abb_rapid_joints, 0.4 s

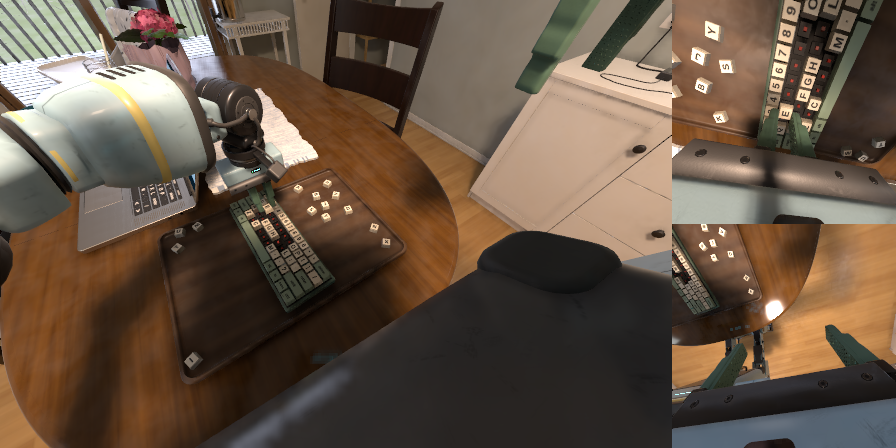R joints 47 128 19 115 -42 100 -149, 330 -373 346, 0 0 -100, 0 -100 0, 110. L joints 134 -7 -109 56 -70 79 66, 585 -62 62, 0 0 -100, -11 99 0, 17. Torso joints 300. Base. Camera 212 -36 428, 53 -29 -79, -48 -88 0
T_ROB_R: MoveAbsJ [46.6,127.6,18.7,114.7,-42.2,99.5,-149.0], vmax, fine, tool0;
T_ROB_R: g_MoveTo 110.0;
T_ROB_L: MoveAbsJ [134.0,-6.9,-109.2,55.8,-69.9,79.3,65.6], vmax, fine, tool0;
T_ROB_L: g_MoveTo 16.7;
Set_torso [300.0];
Set_base [0.0,0.0,0.0];

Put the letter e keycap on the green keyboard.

T_ROB_L: MoveAbsJ [133.3,-6.9,-109.5,55.7,-70.3,78.7,65.5], vmax, fine, tool0;
T_ROB_L: g_MoveTo 10.8;
Set_base [0.0,-0.1,0.0];
